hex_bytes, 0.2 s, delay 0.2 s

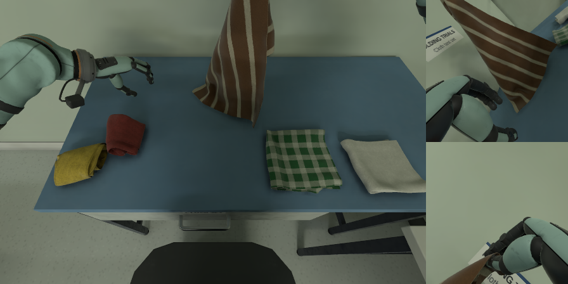R 84 47 467, -36 62 70, -28 -79 55, 0, tips 11 34 104, 19 41 105, 5 41 105. L -183 354 379, 29 94 20, -77 35 -54, 40, tips 13 -13 104, 18 -65 105, 4 -66 105. Base. Head 0 48. Camera 1297, 0 86 52, 100 0 0

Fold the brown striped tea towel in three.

8798ED6BB7858AA791FFF8008008008008008008008008008008008008008008007F5800800800800800800800800800800800800800800
